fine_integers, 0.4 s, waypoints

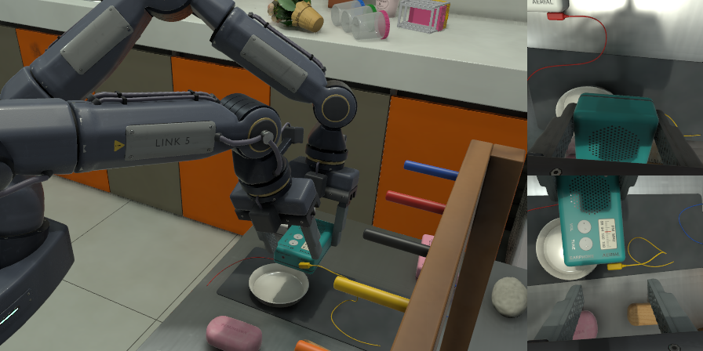R 509 311 902, 20 27 -94, 98 0 21, 62. L 497 431 849, 0 -21 -98, 100 0 0, 70. Camera 746 -259 1373, -39 78 -49, 89 46 1
50855,31147,90195,-21211,-21927,-5318,6221,49683,43149,84902,21104,21041,-2262,6968

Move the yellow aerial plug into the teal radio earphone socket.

51848,32579,86060,-21218,-21938,-5240,2821,49685,43157,84968,21092,21030,-2276,5964
